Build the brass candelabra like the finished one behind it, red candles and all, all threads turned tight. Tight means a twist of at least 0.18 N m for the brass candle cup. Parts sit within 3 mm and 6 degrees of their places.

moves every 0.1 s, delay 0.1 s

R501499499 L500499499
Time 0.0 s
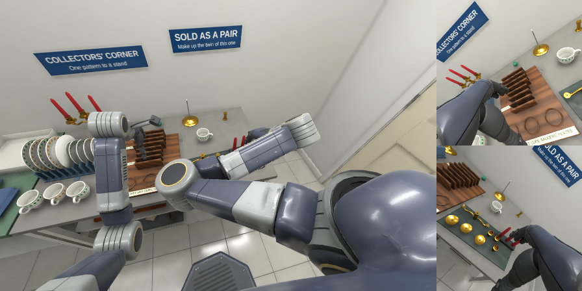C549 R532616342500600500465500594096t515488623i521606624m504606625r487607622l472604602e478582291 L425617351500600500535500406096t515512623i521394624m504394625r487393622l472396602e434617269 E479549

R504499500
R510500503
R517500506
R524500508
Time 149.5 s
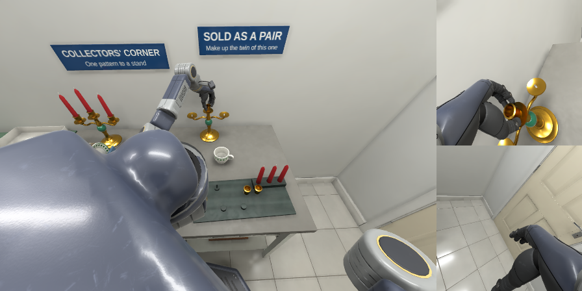C546 R620617212500600500583500557096t515488623i521606624m504606625r487607622l472604602e567583258 L485612431500600500447500415031t519476624i524429625m505431625r490457556l478459551e445588341 E555546

L500498499t498503500i500498500m500497500r500501503
L500490499t498504500i500496500m500497500r500500502l500500503
L500480497500499500500r500500502l500500502
L504475490500494500500r500500502l500500502
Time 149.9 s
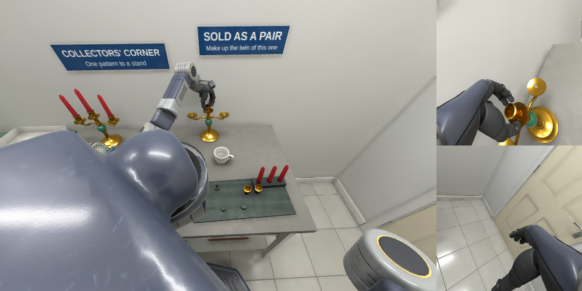C546 R620617212500600500583500556096t515488623i521606624m504606625r487607622l472604602e567583258 L485611431500600500447500415041t516481624i524425625m506424625r490459562l479461557e445588342 E555546

L509474482500489500500r500500502l501501502
L512478475500485500500r500500502e492499496
L514484470500483500500
L517495464500485500500r500500501l500500501
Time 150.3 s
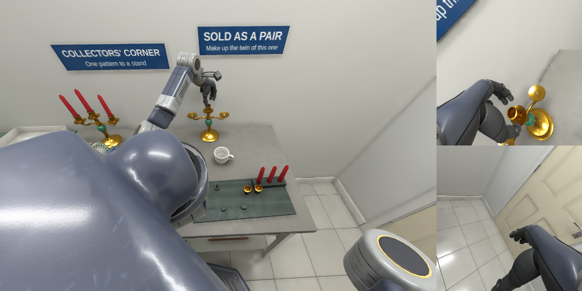C546 R620617212500600500583500557096t515488623i521606624m504606625r487607622l472604602e567583258 L488601424500600500460500408046t515484624i524423625m506422625r490459564l479461559e442586341 E555546

L520506458500488500500r500501501
L520515456499493500500e498520488
L518520456499497500500e498522486
L517525458e500525483
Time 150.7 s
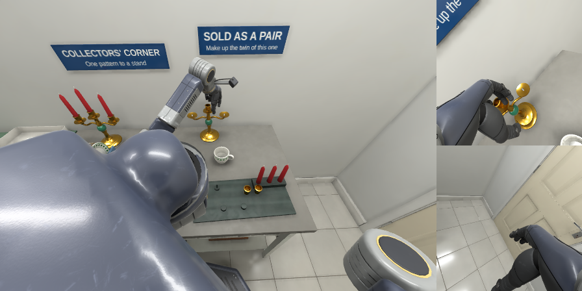C546 R620617212500600500583500556096t515488623i521606624m504606625r487607622l472604602e567583258 L496602407500600501478501403046t515484624i524423625m506422625r490460566l479461560e441593337 E555546

L516527459e501526481
L516528459e502525480
L517528459e504525480
L517527459e506524479
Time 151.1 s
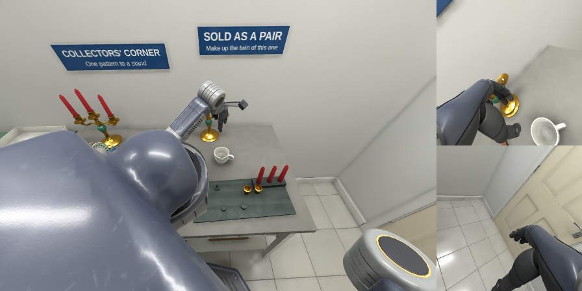C546 R620617212500600500583500556096t515488623i521606624m504606625r487607622l472604602e567583258 L503614390500600500478500402046t515484624i524423625m506422625r490460566l479461560e441604328 E555546

L517526459500499500500e507523479
L518525459500498500500e509522479
L519525458499497500500e512521480
L519524458499496500500e513520480
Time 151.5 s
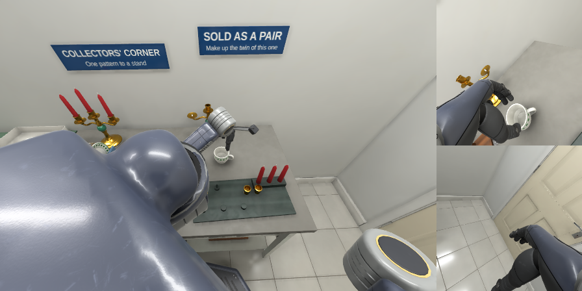C546 R620617212500600500583500557096t515488623i521606624m504606625r487607622l472604602e567583258 L511626372500600501480501402046t515484624i524423625m506422625r490460566l479461560e443615318 E555546

L519524458500495500500e514518480
L520523458500495500500e515517481
L520522458500494500500e516515483
L519521459500494500500e517512486
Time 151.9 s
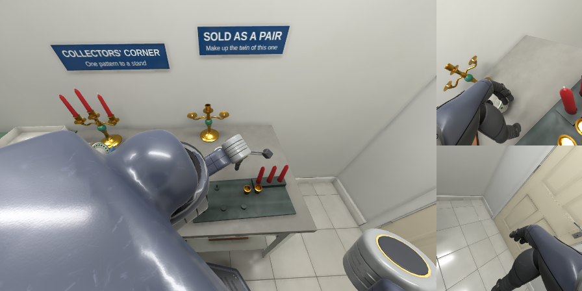C546 R620617212500600500583500557096t515488623i521606624m504606625r487607622l472604602e567583258 L520637354500600500487500401046t515484624i524423625m506422625r490460566l479461560e449623309 E555546

L518519461499494500500e517511488
L514515469499494501500e516508491
L509510478500496501500e512505493
L505506488500498500500e506503496
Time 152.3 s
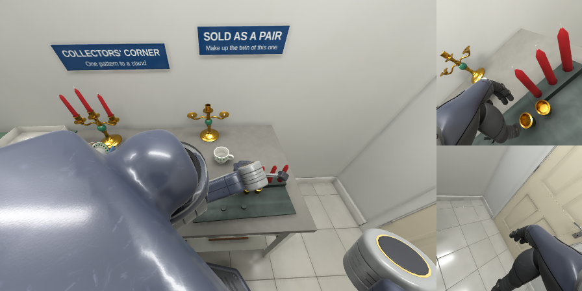C546 R620617212500600500583500556096t515488623i521606624m504606625r487607622l472604602e567583259 L527645338500600500497500400046t515484624i524423625m506422625r490460566l479461560e456628304 E555546

L501502496
hold
hold
hold
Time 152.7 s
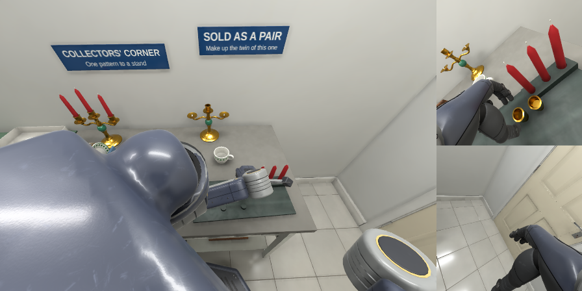C546 R620617212500600500582500557096t515488623i521606624m504606625r487607622l472604602e567583259 L529647335500600500498500400046t515484624i524423625m506422625r490460566l479461560e457629303 E555546

hold
L499500500
hold
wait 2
L500509499
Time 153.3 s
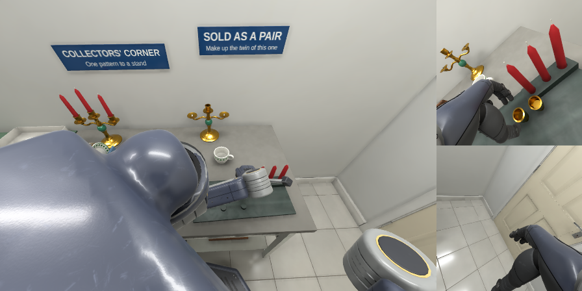C546 R620617212500600500583500557096t515488623i521606624m504606625r487607622l472604602e567583259 L529647335500600500498500400046t515484624i524423625m506422625r490460566l479461560e457629303 E555546

L500517499
L500519499
L499516499
L499509499
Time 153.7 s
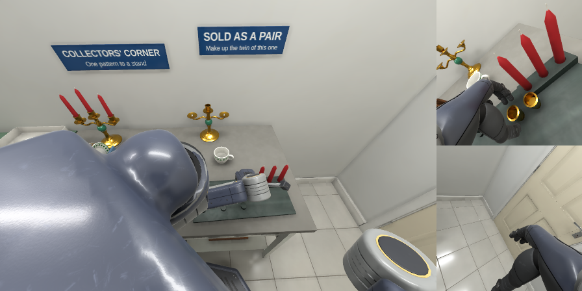C546 R620617212500600500583500557096t515488623i521606624m504606625r487607622l472604602e567583259 L529654335500600500498500400046t515484624i524423625m506422625r490460566l479461560e454627303 E555546

hold
hold
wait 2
Lt500496500i500504500m500504500
Lt500495500i500505500
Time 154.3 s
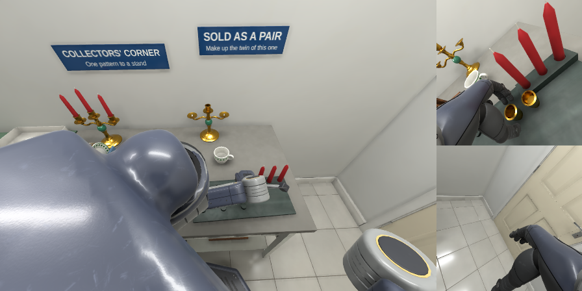C546 R620617212500600500583500557096t515488623i521606624m504606625r487607622l472604602e567583259 L529655335500600500498500400046t515484624i524423625m506422625r490460566l479461560e453627304 E555546

Li500505500m500505500
Lt500496500i500505500m500504500
Lt500497500i500505500m500504500
Lt500497500i500505500m500504500
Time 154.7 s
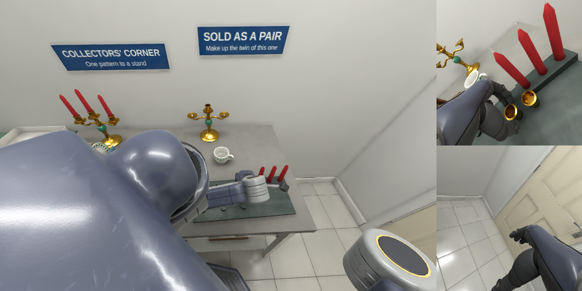C546 R620617212500600500583500557096t515488623i521606624m504606625r487607622l472604602e567583259 L529655335500600500498500400035t515478624i524429625m506428625r490460566l479461560e453627304 E555546

Lt500497500i500505500m500504500
Lt500497500i500505500m500504500
Lt500496500i500505500m500504500
Lt500501500i500505500m500504500
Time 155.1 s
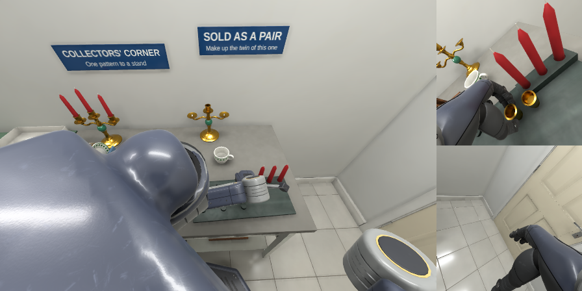C546 R620617212500600500583500557096t515488623i521606624m504606625r487607622l472604602e567583259 L529655335500600500498500400027t515476624i524435626m506433625r490460566l479461560e453627304 E555546

Li499501500m500504500
Lm500504500
Lm500504500
Lt500498500i500502500m501500500
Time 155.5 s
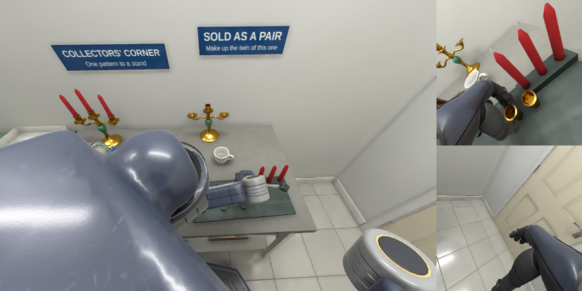C546 R620617212500600500583500557096t515488623i521606624m504606625r487607622l472604602e567583258 L529655335500600500498500400026t515477624i523436626m506437625r490460566l479461560e453627304 E555546

Lt501494499i500504499m500501499r500500499l500500499
Lt501492499i500505499m500502499r500500497l501500497
L499498499t500494499i500504499
L497490502t500493499i499504499m500503499r500500497
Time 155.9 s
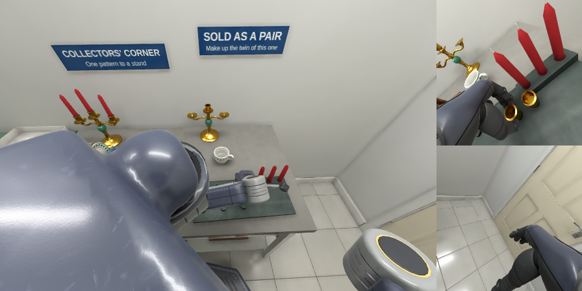C546 R620617212500600500583500557096t515488623i521606624m504606625r487607622l472604602e567583259 L529655335500600500498500400023t515476624i524437626m506437625r490460564l479461558e453627304 E555546

L493481508500498500500t501492499i499505499r500500497l501500497
L485474518500496500500
L478470527500495500500t501491498i499506498m500505498r500500497
L475468532500495500500t501490498i499507498r500499497l500500498
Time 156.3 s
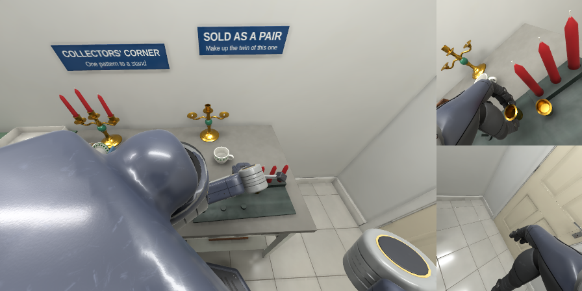C546 R620617212500600500583500557096t515488623i521606624m504606625r487607622l472604602e567583259 L524646341500600500502500400023t515475624i524437626m506438625r490460561l479461555e454627304 E555546

L474469533500494500500t501488498m500506498l500500498
L475469534501494500500t501487497i499507498r500499498l500499498e498490522
L475469535501494500500r500499498e495486528
L475470535500494500500t502488497m499505498l500499499e494483529
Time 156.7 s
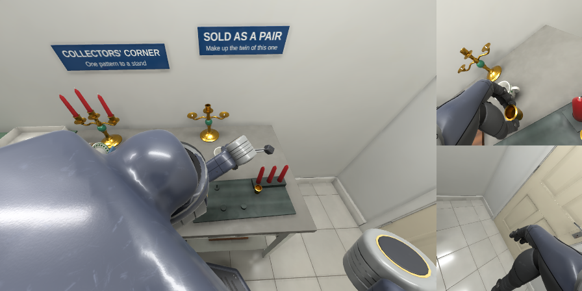C546 R620617212500600500583500557096t515488623i521606624m504606625r487607622l472604602e567583258 L514633356500600500511500401022t515475625i524438626m507438625r490459558l479460553e454625309 E555546

L476470535500494500500e494482528
L476470536501494500500r499499499l500499499e494480527
L476472537501494500500e494479525
L475476538501491500500e495479523
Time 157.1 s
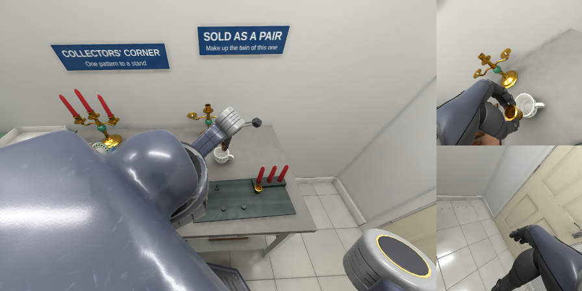C546 R620617212500600500582500557096t515488623i521606624m504606625r487607622l472604602e567583258 L503620373500600500520500402022t515475624i524438626m506438625r490458557l478459552e451617321 E555546

L473480538501487500500e497480521
L473484537501484500500e499482518
L475489534501482500500e501483516
L477493531501482501500
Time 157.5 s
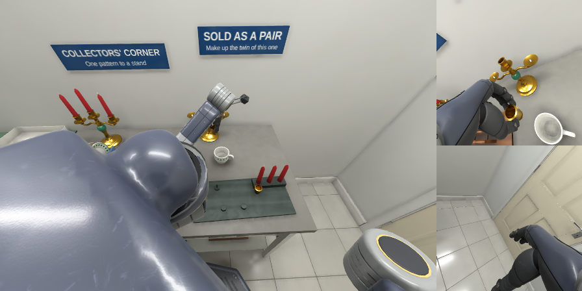C546 R620617212500600500583500556096t515488623i521606624m504606625r487607622l472604602e567583258 L492612390500600500539500408022t515475624i524438626m506438625r490458556l478459551e450609330 E555546

L478495529501482501500
L478496527501482500500
L479497526500482500500
L480498525500482500500
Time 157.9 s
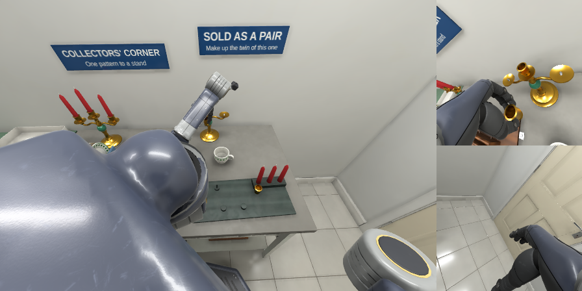C546 R620617212500600500582500557096t515488623i521606624m504606625r487607622l472604602e567583258 L483611403500600500563500422022t515475624i524438626m506438625r490458556l478459551e451603336 E555546

L481499524501482500500e506485513
L481499523501482500500
L481499523501482501500
L482500522501482501500
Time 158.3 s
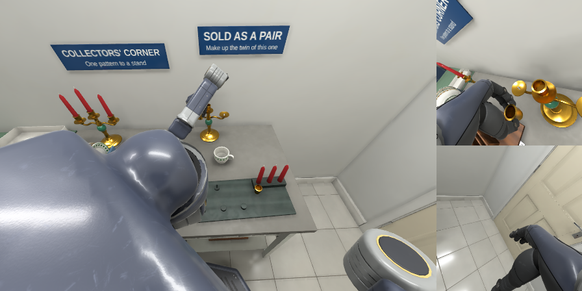C546 R620617212500600500582500557096t515488623i521606624m504606625r487607622l472604602e567583258 L474611414500600499582500442022t515475624i524438626m506438625r490458556l478459551e454596342 E555546

L482501522501483500500
L482501522501483500500
L483501521500482500500
L485501518500484500500
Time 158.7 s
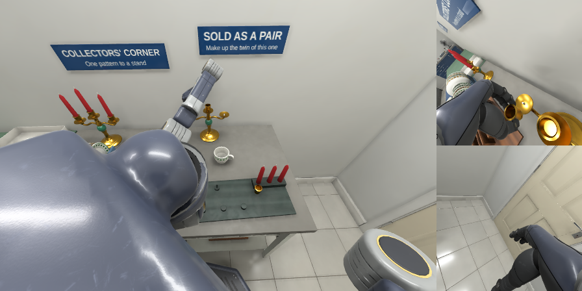C546 R620617212500600500583500557096t515488623i521606624m504606625r487607622l472604602e567583258 L467612425500600500594500466022t515475624i524438626m506438625r490458556l478459551e460589347 E555546

L488501514501488500500
L493500506501493501500
L497499500
hold
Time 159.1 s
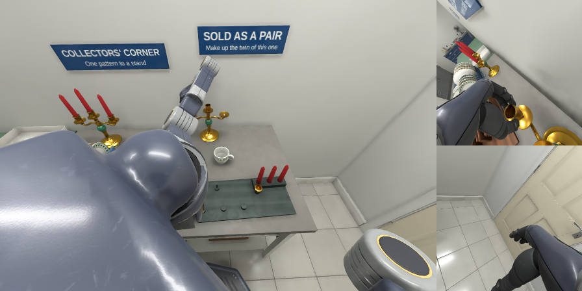C546 R620617212500600500583500557096t515488623i521606624m504606625r487607622l472604602e567583258 L462613430499600499598500481022t515475624i524438626m506438625r490458556l478459551e467580351 E555546

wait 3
L500498498
L500498497
L500498497
hold
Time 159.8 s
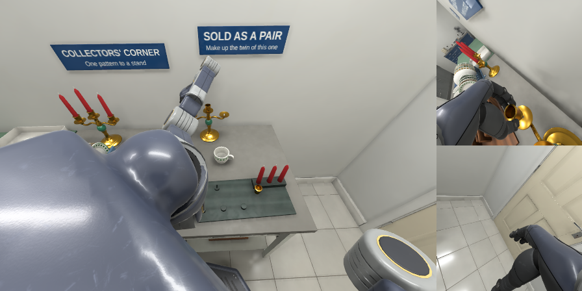C546 R620617212500600500583500557096t515488623i521606624m504606625r487607622l472604602e567583258 L462613430499600500598501481022t515475624i524438626m506438625r490458556l478459551e467580351 E555546

hold
L499503498
L499508498
L499509498
L499507498
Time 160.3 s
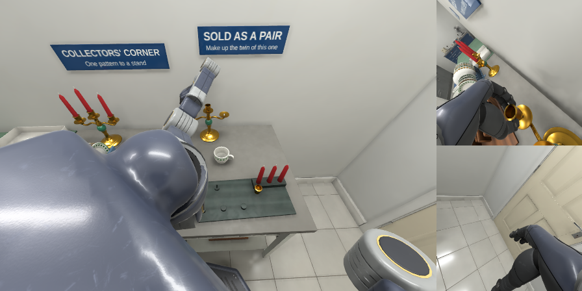C546 R620617212500600500583500557096t515488623i521606624m504606625r487607622l472604602e567583258 L462615430499600500598501481022t515475624i524438626m506438625r490458556l478459551e466581351 E555546

L500506498t501488497i498508497m500504499r500499499l500499499
L500506498
L500503498
hold
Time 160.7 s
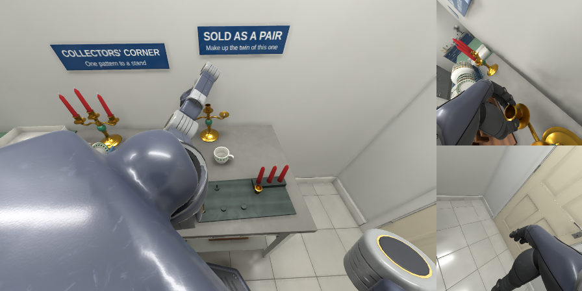C546 R620617212500600500583500557096t515488623i521606624m504606625r487607622l472604602e567583258 L462618430499600500598501481022t515475624i524438625m506438625r490457556l478458551e467583351 E555546

hold
L500499498500520499500e480514491
L500499499500540499500
L500499499500550500500
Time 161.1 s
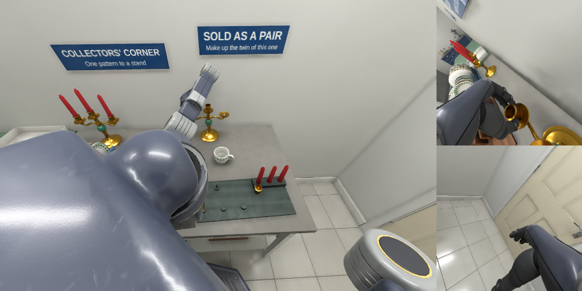C546 R620617212500600500583500557096t515488623i521606624m504606625r487607622l472604602e567583258 L462618430499600500595500470022t515475624i523438625m506438625r490457556l478458551e463586349 E555546

L501499499500553500500e464522475
L502499499500554500500
L502499499500555499500
L502499498500555499500e479503486
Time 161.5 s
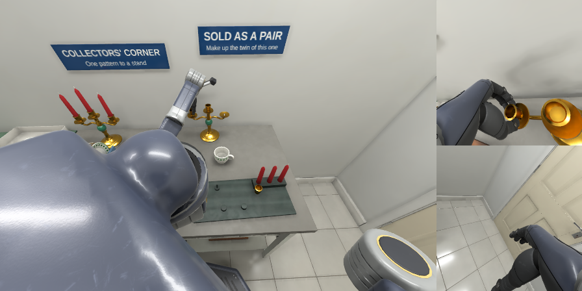C546 R620617212500600500583500557096t515488623i521606624m504606625r487607622l472604602e568583258 L463619430499600500547500411022t516475624i523437625m506438625r490457556l478458551e448596339 E555546

L502499498500553499500
L502499497500552499500
L502499497500551499500e494479509
L502499497500547499500
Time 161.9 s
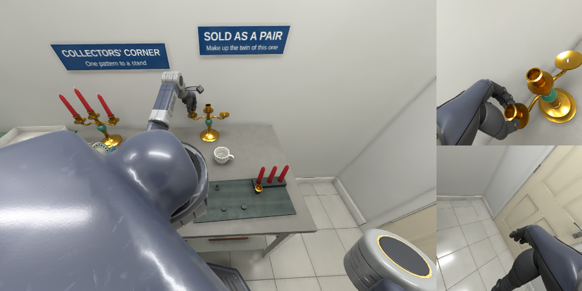C546 R621617212500600500582500557096t515488623i521606624m504606625r487607622l472604602e568583258 L463619430499600500468500405022t515474624i523437625m506438626r490457556l478458551e441595335 E555546

L501499497499540500500
L501499497499535500500
L502498496499531499500
L502498496500519499500
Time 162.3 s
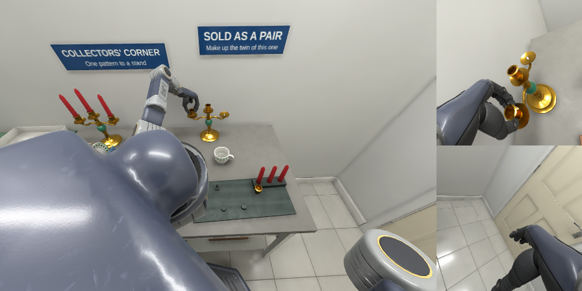C546 R621617212500600500582500557096t515488623i521606624m504606625r487607622l472604602e568583258 L463619430499600500419499441022t515475624i523437625m506438625r490457556l478458551e443583343 E555546

hold
hold
hold
Lt502491499i499506499
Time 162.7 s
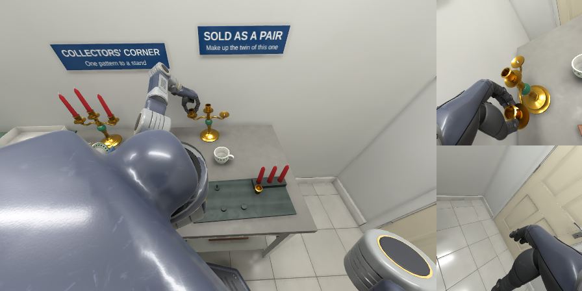C546 R621617212500600500583500557096t515488623i521606624m504606625r487607622l472604602e568583258 L464618430500600501410500456022t514475624i523438625m506438625r490457556l478458551e447578346 E555546

L501499497499497500500t501497500i500502500m500501500
L500499497499485500500t500501500i500499500m500499500
L500499497500473500500t500502500i500497500m500497500
L500499497500467500500t501503500i500496500m500496500
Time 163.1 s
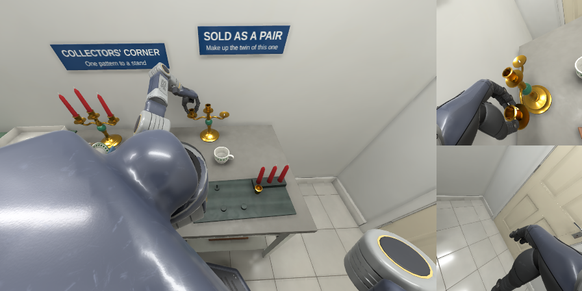C546 R621617212500600500583500556096t515488623i521606624m504606625r487607622l472604602e568583258 L464618430500600500415500448024t514476625i523438626m506438626r490457556l478458551e445581344 E555546

L500499498500460500500t501503500i500496500m500497500e487525480
L500500499500454500500t500501500m500498500
L500499499500452500500t500499500
L501498498500451500500
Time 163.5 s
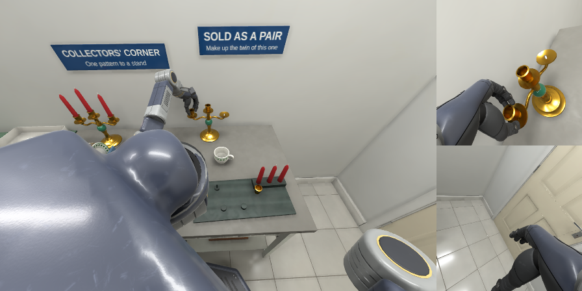C546 R621617212500600500583500556096t515488623i521606624m504606625r487607622l472604602e568583258 L464619430499600500458499409031t514479624i523433626m506433626r490457556l478458551e439593335 E555546

L501498498501451500500
L500499499501451500500e516498512
L499499499500451500500m500502499
L499499499500450500500
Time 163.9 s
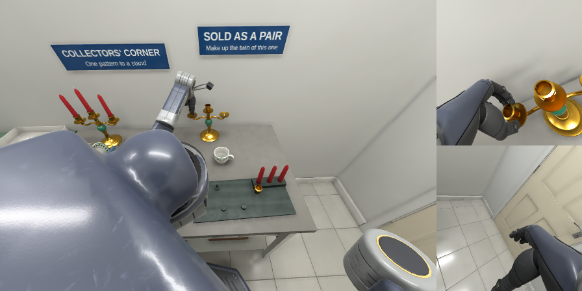C546 R620617212500600500583500557096t515488623i521606624m504606625r487607622l472604602e567583258 L464619430500600500529500404031t514478624i523433626m506431626r490457556l478458551e443596336 E555546

L500499499500450500500m500503499e534482525
L500498498500452500500
L500498498500456500500
L501499498500461500500
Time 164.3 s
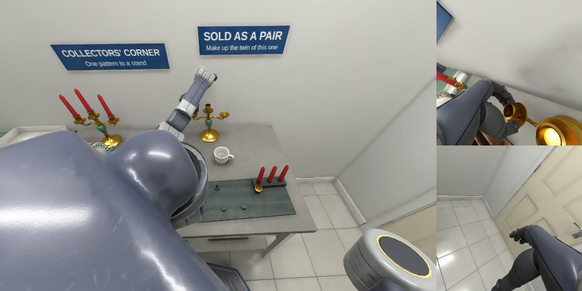C546 R620617212500600500583500557096t515488623i521606624m504606625r487607622l472604602e567583258 L464619430500600500586500449031t514478624i523433626m506432626r490457556l478458551e456589346 E555546

L501499497499469500500
L501499497499483500500m499503499
L501499497
hold
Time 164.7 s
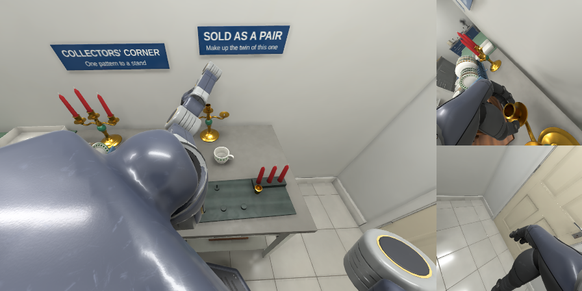C546 R620617212500600500583500557096t515488623i521606624m504606625r487607622l472604602e567583258 L463618430499600500600501491031t514478624i523432626m506432626r490457556l478458551e469579352 E555546

hold
L499500497t501494500m501501500r500503511l501503509
L499500496m501500500
Lt500494500m501500500
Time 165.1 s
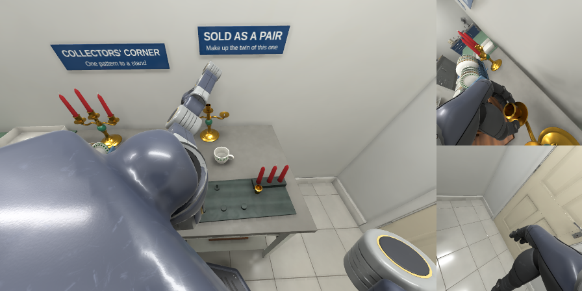C546 R620617212500600500583500556096t515488623i521606624m504606625r487607622l472604602e568583258 L464618430499600500600501491029t515477625i524432626m505433625r490458557l478459552e470579352 E555546

Lt500495500
L499499498t500499500
L499499498500502500500t500496499i500504499m500503499r500499499
L499499498500516500500t501492497i500506498m500505498r500500497l500500498e481513493
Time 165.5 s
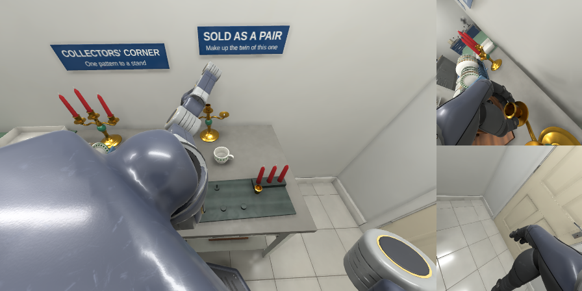C546 R620617212500600500583500557096t515488623i521606624m504606625r487607622l472604602e567583258 L463619429500600500600500491025t515472625i524432626m506433626r490460566l479461560e469580352 E555546

L499499498500531500500t501490497i499507498m500505498l501500497
L499499498500540499500t501492498i499505499m500504499r500500497
L500499498500546499500t500492498r500500497l501499497
L500498498500548500500r500500497e465519476
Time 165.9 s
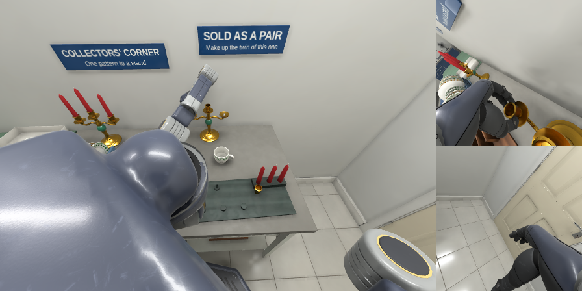C546 R620617212500600500583500556096t515488623i521606624m504606625r487607622l472604602e567583258 L463619429500600500588500453023t516472624i524433625m506434625r490460563l479461557e457588346 E555546

L501499499500549500500r500500497l500500498
L501499499500549500500t500491498i499506499r500500497l500500498
L501499498500549499500t500492498l500500498e478505483
L501499498500549500500r500499497l500499498
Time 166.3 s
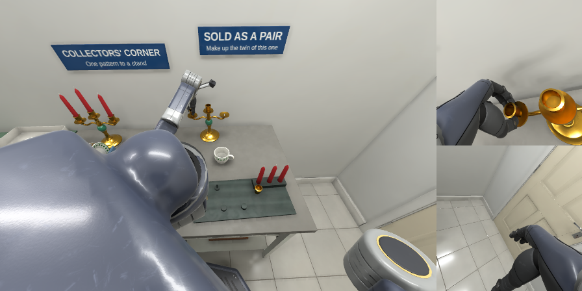C546 R621617212500600500582500557096t515488623i521606624m504606625r487607622l472604602e568583258 L463619430499600499534500406023t515471624i524432625m506434625r490460560l479460554e444596337 E555546

L501499498500550500500l500499498
L501499498500550499500t501491498m500505498
L501499498500549499500i500506498r500499499l500499499
L502499497500546500500t502489497i500507498l500499499
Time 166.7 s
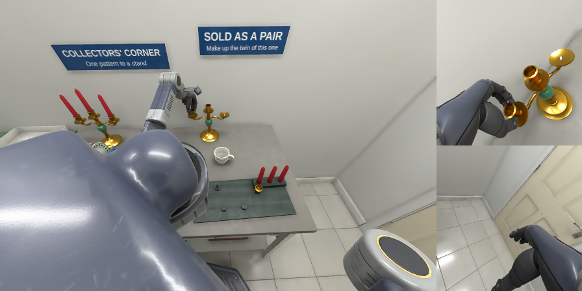C546 R621617212500600500582500557096t515488623i521606624m504606625r487607622l472604602e568583258 L463619430499600500462500408023t514471624i523433626m506434625r490459557l478459552e439594335 E555546

L502499497500540500500r500499499
L501499497499535500500i499505499r500499499
L502498497499526500500
hold
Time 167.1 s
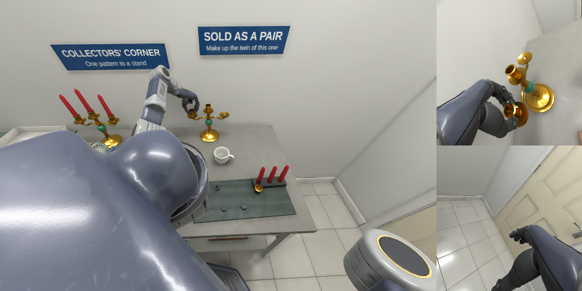C546 R621617212500600500582500557096t515488623i521606624m504606625r487607622l472604602e568583258 L463619430500600501416500446022t514471624i524434625m506434625r490458556l478458551e444582343 E555546

L502498496500503500500
hold
L502498496499501500500
hold
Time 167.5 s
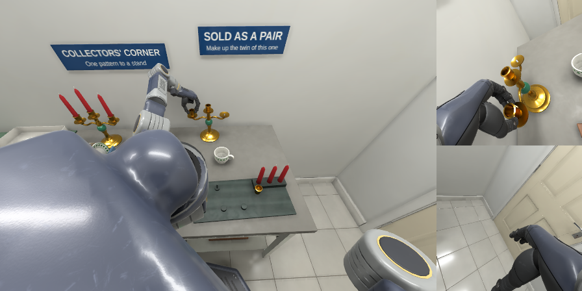C546 R621617212500600500583500557096t515488623i521606624m504606625r487607622l472604602e568583258 L463619430500600501411500455022t514472624i523434625m506435625r490458556l478458551e446579345 E555546

hold
hold
L502498497499499500500t501494499i500502500m500502500
L502498497499496500500t500501500i500501500m500501500
L501499497499485501500t500501500i500498500m500498500
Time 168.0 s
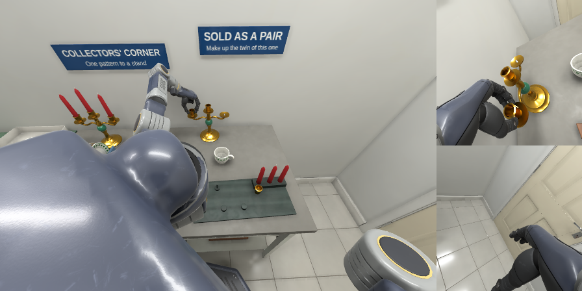C546 R621617212500600500583500557096t515488623i521606624m504606625r487607622l472604602e568583258 L463619430500600500410500455023t514472624i523434625m506435625r490458556l478458551e446578345 E555546

L501499497500473501500t500502500i500497500m500497500e482528480
L500499497500466500500t501502500i500496500m500496500
L500499497500459499500
L500499498500454500500i500499500
